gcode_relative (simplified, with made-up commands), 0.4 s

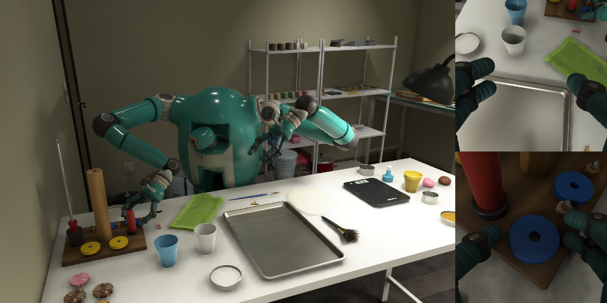R 499 -177 36, 72 -38 -59, -35 -92 16, 56, tips 0 -36 145, 12 37 147, -12 37 147. L 401 250 266, 51 -60 -61, -76 -64 -1, 65, tips 0 42 145, 12 -40 146, -12 -40 146. Base. Camera 1456 417 652, -91 -23 -33, -24 97 -3

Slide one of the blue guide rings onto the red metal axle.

T1 G91 G1 X0.0 Y0.0 Z0.0 A0.0 B0.0 C0.0 S33.4
T1 M100 (thumb) 0.0 0.9 0.8
T1 M100 (index) 0.0 -4.1 0.0
T1 M100 (middle) 0.0 -3.7 0.1
T2 G91 G1 X0.0 Y0.0 Z0.0 A0.0 B0.0 C0.0 S65.7
